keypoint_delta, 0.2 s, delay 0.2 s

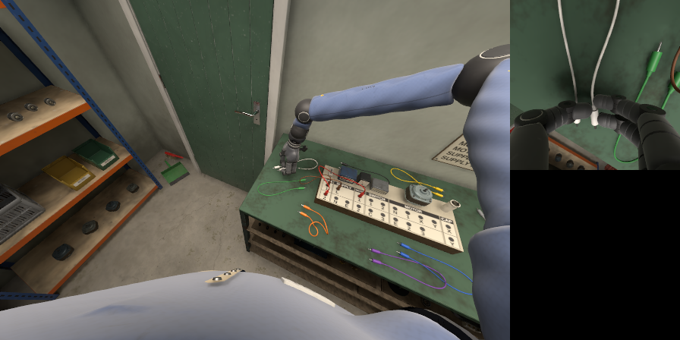R 157 731 576, -12 99 -3, 23 0 -97, 3, tips 0 -16 158, 15 6 160, -15 15 160. Base. Camera 753, 0 79 62, 100 0 0

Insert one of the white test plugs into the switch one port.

R501409508492499499484499507t500503499i500498499m500497499 B500500500
